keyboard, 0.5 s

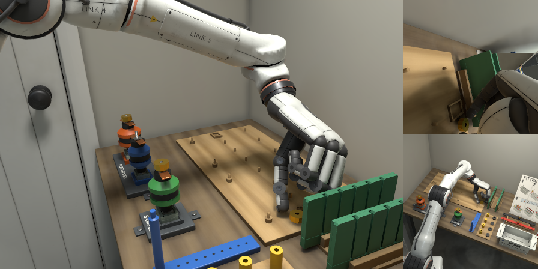R 152 341 482, -30 87 -39, 79 0 -62, 16, tips 21 40 177, 22 93 178, 9 62 105, -14 57 94, -31 56 84. Camera 1228, -2 38 93, 100 5 0

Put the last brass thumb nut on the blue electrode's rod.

> d1 f7 s1 x8 thumb 0 5 0 index 0 -6 0
